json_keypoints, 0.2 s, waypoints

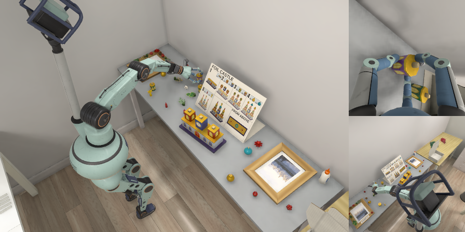R 776 171 43, 75 -35 -56, -12 -90 41, 42, tips 0 -27 146, 24 14 146, -27 18 146. Base. Camera -157 -1135 1474, 30 58 -75, 82 -56 -10
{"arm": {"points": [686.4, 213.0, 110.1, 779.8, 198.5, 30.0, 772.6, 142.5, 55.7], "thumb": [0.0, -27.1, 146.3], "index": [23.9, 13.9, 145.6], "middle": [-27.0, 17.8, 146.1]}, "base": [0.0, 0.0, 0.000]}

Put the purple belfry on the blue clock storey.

{"arm": {"points": [664.7, 200.8, 167.0, 757.3, 180.0, 89.7, 751.6, 136.5, 109.6], "thumb": [0.0, -9.6, 139.6], "index": [4.3, 2.5, 136.2], "middle": [-5.3, 3.3, 136.6]}, "base": [0.0, 0.4, 0.000]}
